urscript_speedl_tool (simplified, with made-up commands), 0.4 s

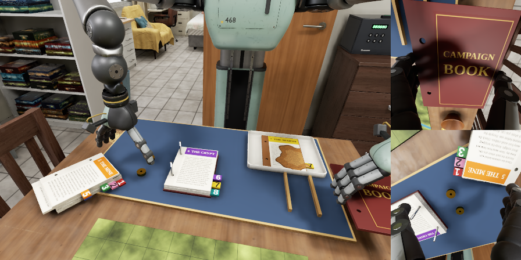R -194 393 511, 0 100 -1, -84 0 55, 126, tips 0 -88 137, 23 87 139, 0 87 139, -23 87 139. L 381 386 337, -4 100 1, 98 4 -21, 126, tips 0 79 143, 23 -72 146, 0 -71 146, -23 -71 146. Base. Camera 506, 0 54 84, 100 1 0

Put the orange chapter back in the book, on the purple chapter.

right: speedl(in_tool([0.158, 0.180, 0.063, -0.03, -0.01, 0.50]), a=5)
right: rq_move(0)
right: set_thumb([0.000, 0.000, 0.000])
right: set_index([0.000, 0.000, 0.000])
right: set_middle([0.000, 0.000, 0.000])
right: set_ring([0.000, 0.000, 0.000])
left: speedl(in_tool([0.000, -0.001, 0.000, 0.00, 0.00, 0.00]), a=5)
left: rq_move(18)
left: set_thumb([0.000, 0.000, 0.000])
left: set_index([0.000, 0.000, 0.000])
left: set_middle([0.000, 0.000, 0.000])
left: set_ring([0.000, 0.000, 0.000])
set_base([0.000, 0.000, 0.000])
